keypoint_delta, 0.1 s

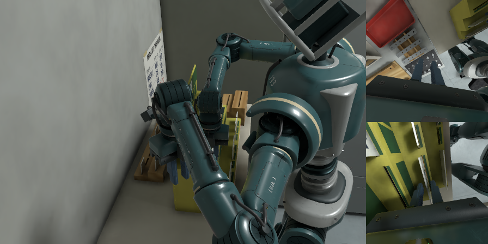R 46 755 907, 0 100 0, 98 0 -18, 20. L -40 572 632, 0 100 0, 83 0 56, 20. Base. Camera 922, -3 56 83, 100 6 0

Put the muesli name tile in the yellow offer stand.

R504476519500500501499500500 L500500500 B500500500
